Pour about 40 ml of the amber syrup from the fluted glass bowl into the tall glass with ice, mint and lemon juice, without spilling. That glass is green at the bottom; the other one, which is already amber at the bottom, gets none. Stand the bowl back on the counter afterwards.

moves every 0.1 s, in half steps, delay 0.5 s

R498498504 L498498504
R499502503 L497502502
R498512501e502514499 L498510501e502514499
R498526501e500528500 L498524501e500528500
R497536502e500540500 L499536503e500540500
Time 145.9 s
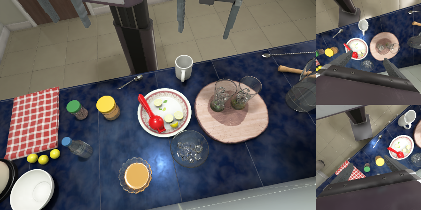C563 R420599378500600500596500471110e396504430 L523594352500600500596500471110e490505403

R497546502e500544500 L499546503e502544499
R498552504e502546496 L498552504e501546497
R499548503e502544499 L497546502e502544499
R499544503e502544499 L497542502e502544499
R498542501e500544500 L498542501e502544499
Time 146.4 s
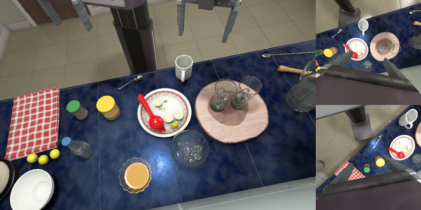C563 R421603378500600500596500471110e396507430 L523598352500600500596500471110e491508403

R497542502e500544500 L499542503e502544499
R497542502e500542500 L499540503e500542500
R499538503e501540502 L498536504e500540500
R499536503e501540502 L497536502e500540500
R499536503e501540502 L497536502e500542500
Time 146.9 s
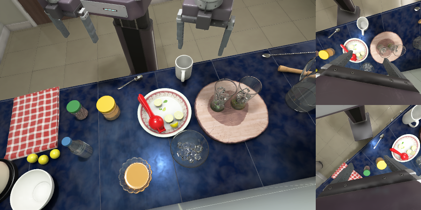C563 R421617378500600500596500471110e396521430 L523612352500600500596500471110e491522403

R497540502e500542500 L499538503e500542500
R497540502e500542500 L499540503e500542500
R499540503e500542500 L498540501e500542500
R499538503e501542502 L497536502e500542500
R499530503e498540504 L499528503e499540503
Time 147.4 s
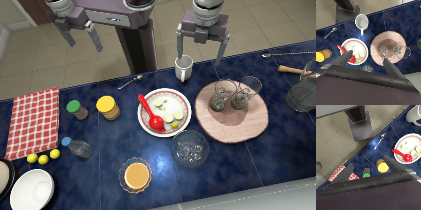C563 R421628378500600500596500471110e396532430 L523623352500600500596500471110e491533403

R497516502e498526504 L499514503e499526503
hold
hold
R499500503
hold
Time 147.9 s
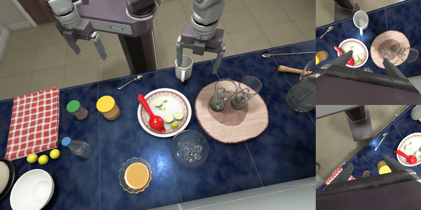C563 R421637378500600500596500471110e396541430 L523633352500600500596500471110e491542403

hold
L488502491499502498460
L473506479496508498460
L456510459495516496460
L442512444494522494460
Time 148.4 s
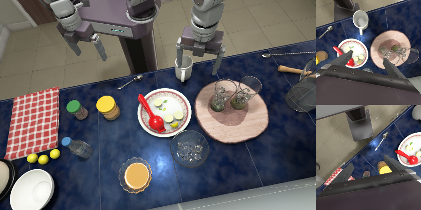C563 R420638378500600500596500471110e396544430 L523634352500600500596500471110e490545403

L432516434491528494468
L427520430490534492500
L426522428488540491500
L426522428488544491500
L426524428485546490500
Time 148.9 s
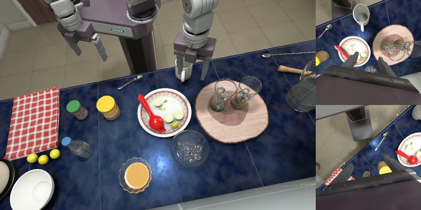C563 R421638378500600500596500471110e396544430 L517636346502600498593497463056e488546402

L426526428485546490500
L426528428485546490500
L426530428487546489500
L429534429487546489500
L430538430485544490500
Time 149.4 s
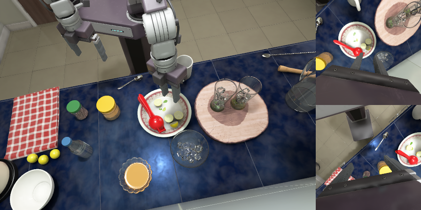C563 R420639378500600500596500471110e396544430 L498641327508599488575486435038e480549394

L431542432486540492500
L432546434489536493500
L439550439491528494500
L449552447492522495500
L464542461
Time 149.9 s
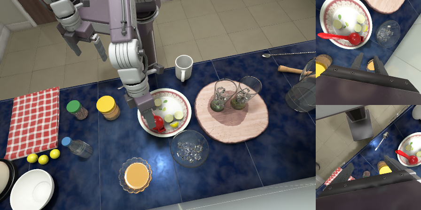C563 R420639378500600500596500471110e396544430 L477651305509595471537470412038e471558382

L480530475496504500500
L491514489
hold
hold
L499498503
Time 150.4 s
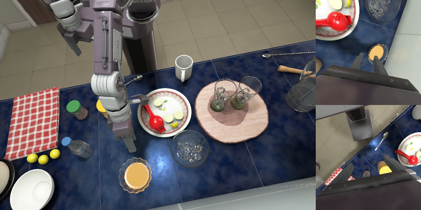C563 R420639378500600500596500471110e396544430 L463664291506593464515464408038e465570373

hold
hold
L499496503
L499496505
hold
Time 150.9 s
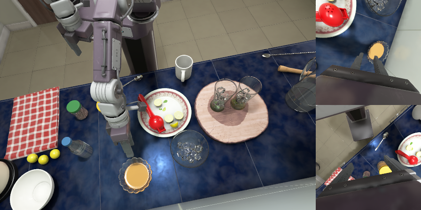C563 R420639378500600500596500471110e396544431 L462666288506593463514462408038e463575371

hold
hold
L500510496
L501526490
L502542485500502500500
L504554479
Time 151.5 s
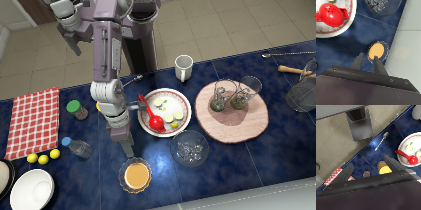C563 R420639378500600500596500471110e396544430 L462666289506593463514462408038e464575371

L504554479
L504548484
L503534489
L500522493
L498510497
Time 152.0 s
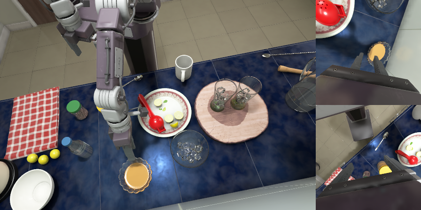C563 R420639378500600500596500471110e396544430 L462673286505593463513463408038e464580369

hold
L499498503
hold
L499496503500500500462
hold
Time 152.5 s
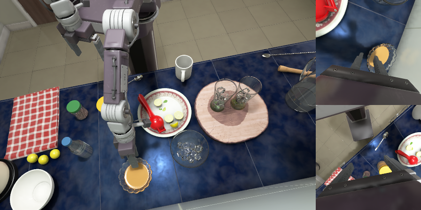C563 R420639378500600500596500471110e396544431 L463684282505593463513463408038e464593365

L499498503
hold
L499496503
L499486503
L499472503
L501450506
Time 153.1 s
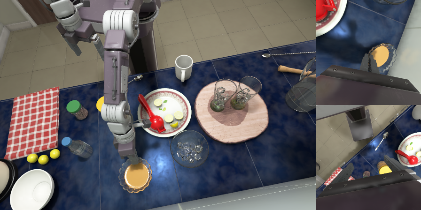C563 R420639378500600500596500471110e396544430 L463684281505593463513463408005e464594365

L506428513
L514412522497498499500
L523406533499494498500
L531408544499490498500
L540414555500486500500
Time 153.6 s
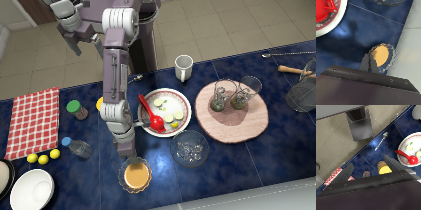C563 R421639377500600500596500471110e396544430 L463681282505593464513463408005e464593365

L548424564500482500500
L553434571500480500500
L557444575500480500500
L559450579500478500500
L562456582501476497500
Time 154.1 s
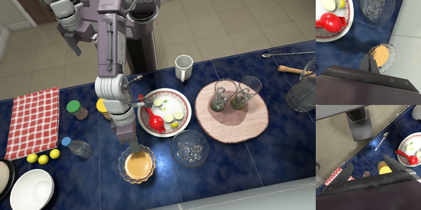C563 R420639378500600500596500471110e396544430 L469659289508592463518462409005e466572372

L563462584501474497500
L566468586502474499500
L566474586500474500500
L566478586500474500500
L566480589501474497500
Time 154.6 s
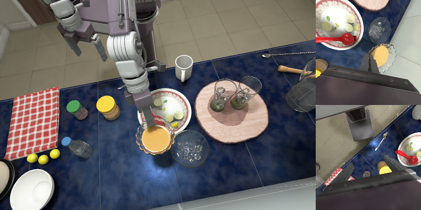C563 R421639378500600500596500471110e396544430 L486643310515592465536462415005e472550391

L567484590501474497500
L567488588499474498500
L567490588500476500500
L566492589502478499500
L566494589501480497500
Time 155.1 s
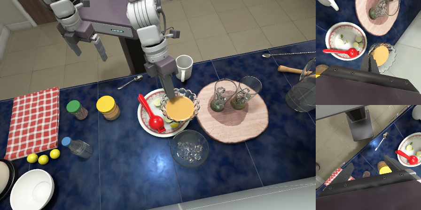C563 R421639378500600500596500471110e396544430 L503636332522592469555462426005e476541407

L564496585501482497500
L557498575502484499500
L547498562501488497500
L535498546501492497500
L523498530
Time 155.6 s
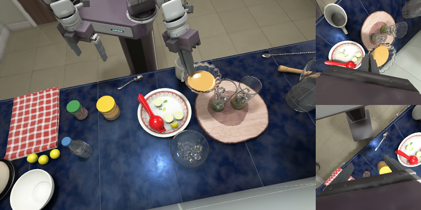C563 R421639378500600500596500471110e396544430 L519635352528592474568462437005e478537418

L510498517
L501498506499498498500
L498496501
hold
hold
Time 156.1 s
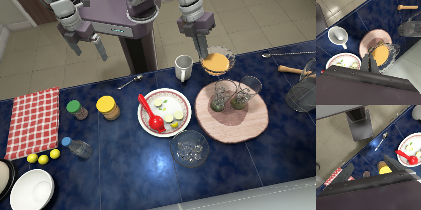C563 R421639378500600500596500471110e396544430 L532635369531592477574462445005e478536425

hold
L501494497505500501500
L503492493512500504500
L504490488520500506500
L506488482526502508500
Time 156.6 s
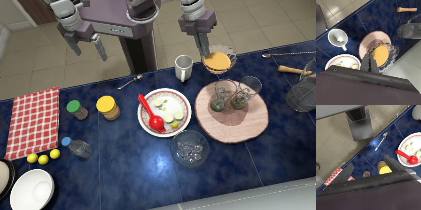C563 R421639378500600500596500471110e396544430 L533635370531592477574461445005e478536426

L507486477530502510500
L509488476530502510500
L509488476529500508500
L508488479527500509500
L505486485527500509500
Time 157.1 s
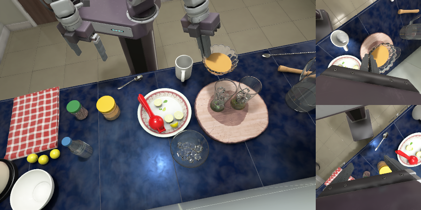C563 R421639378500600500596500471110e396544430 L534634368527596488576471442005e481537421

L502486492524500509500
L500488496518500506500
L499492498511502503500
L498492501508502502500
L498492501508500502500
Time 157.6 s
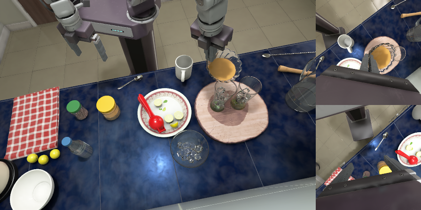C563 R421639378500600500596500471110e396544430 L536631362516597516577497436005e491545404

L500494500508500502500
L502494499508500502500
L502494499509500504500
L501494497508500502500
L500496500504500500500
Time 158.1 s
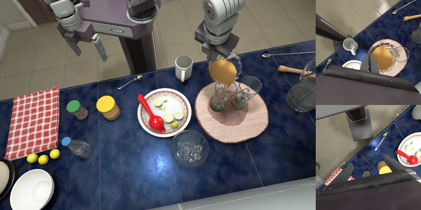C563 R420639378500600500596500471110e396544430 L536629360512595529577510436005e495553394

hold
L495500508491500496500
L496504512479500492500
L494506518469500488500
L492504521467500488500
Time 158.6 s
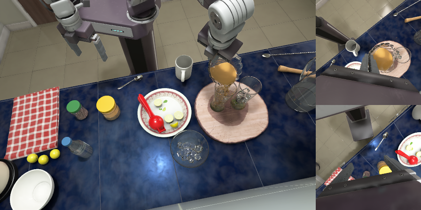C563 R421639378500600500596500471110e396544430 L537629359509592537576518438005e498560388

L488504523467500488500
L488506523468500489500
L490508525468500489500
L490508525468500489500
L490508522467500488500
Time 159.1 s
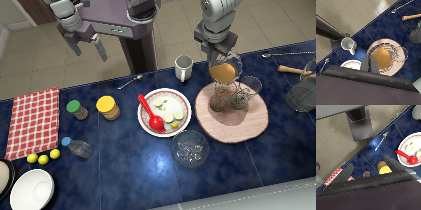C563 R420639378500600500596500471110e396544430 L536631362516597519577499436005e492547401

L491508520468500489500
L493506516476500491500
L495502510485498495500
L498500504493500497500
hold
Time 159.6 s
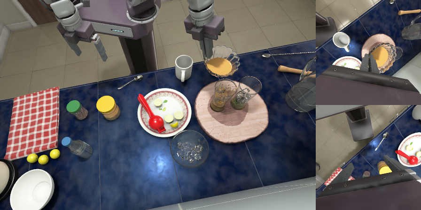C563 R421639378500600500596500471110e396544430 L534633367526596492575475439005e484539416

hold
hold
L497496502
hold
hold
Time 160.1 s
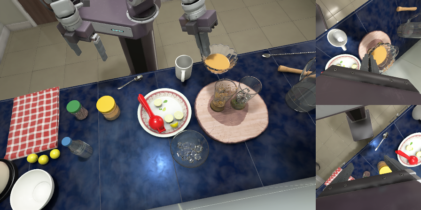C563 R421639378500600500596500471110e396544430 L533635370531592476574461445005e478536426

L496498500
hold
L498496501
hold
hold
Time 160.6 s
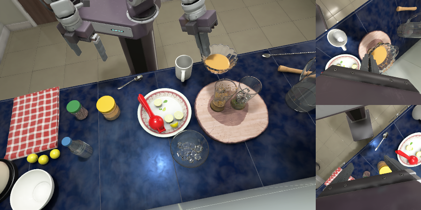C563 R420639378500600500596500471110e396544430 L533635370531592477574461444005e478536426

L489496490
L478496476500502500500
L463496459500508500500
L451496443498512501500
L439496427497514499500
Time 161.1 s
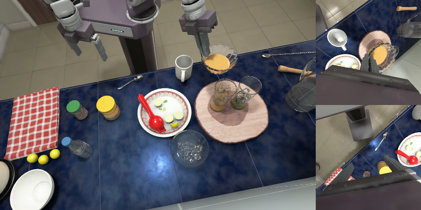C563 R421639378500600500596500471110e396544430 L533635369531592477574461444005e478536426

L431498418497518499500
L426500414498522501500
L425502412498524501500
L428506413498524501500
L428508413498526501500
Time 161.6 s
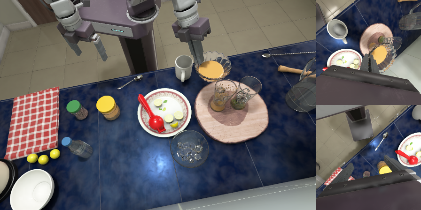C563 R421639378500600500596500471110e396544430 L525634359529592475570462440005e478536423

L428510413498528501500
L427512415498528501500
L427518415498528501500
L428522417498528501500
L431528418496528500500
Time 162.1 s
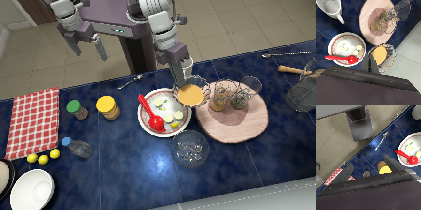C563 R420639378500600500596500471110e396544430 L505636334523592470555462426005e476540408

L432532419496526500500
L433538421498524501500
L437546424498522501500
L440556429496522500500
L443564434496520500500
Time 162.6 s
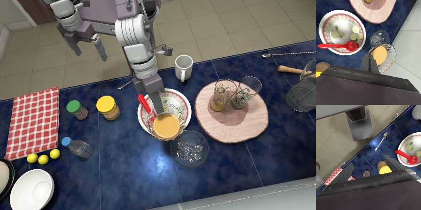C563 R420639378500600500596500471110e396544430 L487642311515593466535463414005e473550391

L450572441498516501500
L458582451498512501500
L470588462
L477586474
L487572487
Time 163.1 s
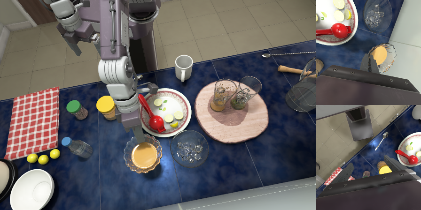C563 R420639378500600500596500471110e396544430 L472654293508593463519462409005e469563378

L494554494
L499534498
L501520502
L499508503
hold
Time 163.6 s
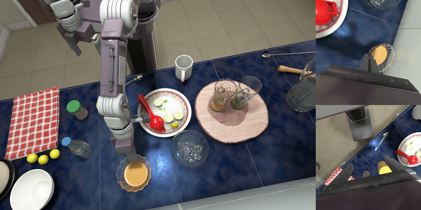C563 R420639378500600500596500471110e396544431 L463677282505593463513463408005e465587366

hold
hold
L499502503501500502539
hold
hold
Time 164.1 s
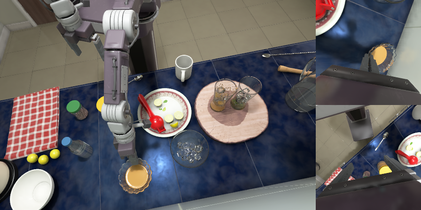C563 R420639378500600500596500471110e396544431 L463684281505592462513461409005e464594365

hold
L500488507
L498474513
L497454518
L496430524
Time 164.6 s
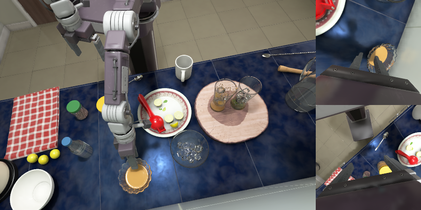C563 R420639378500600500596500471110e396544430 L463685281505593462513462408044e464595365

L496414524
L496408524
L497420518
L497442511
L499466505
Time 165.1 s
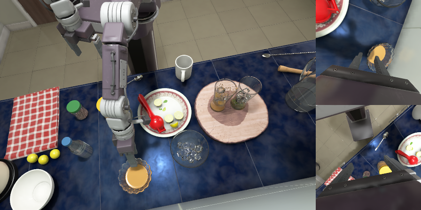C563 R420639378500600500596500471110e396544430 L463678283504592462513462409044e464589366

L498484504
hold
hold
hold
hold
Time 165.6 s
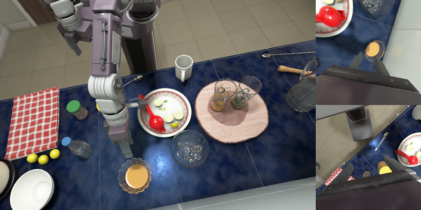C563 R420639378500600500596500471110e396544430 L462659287505592462513462409044e464573372

hold
L499498503
hold
hold
hold
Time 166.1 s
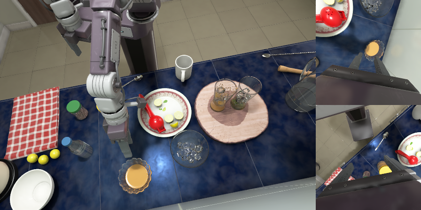C563 R420639378500600500596500471110e396544430 L462658287505593462513462408044e464572373

hold
L499496503
hold
hold
L499498503
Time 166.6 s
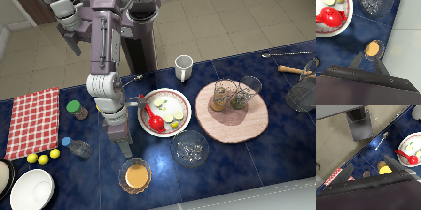C563 R420639378500600500596500471110e396544430 L462658287505593462513462408044e464572373

hold
hold
hold
hold
hold
